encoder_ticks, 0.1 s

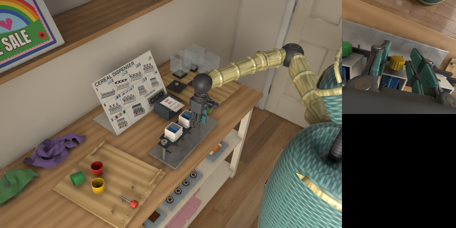R joints 97 55 83 121 93 87 -114, 625 -210 158, -1 0 -100, 1 100 0, 44. Torso joints 683. Base. Camera 94 795 1229, 42 -61 -67, -81 -59 3
3152,2679,2988,3426,3105,3038,746,44,683,0,0,2048

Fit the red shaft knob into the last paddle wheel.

3177,2673,2997,3424,3133,3055,748,44,683,0,0,2048
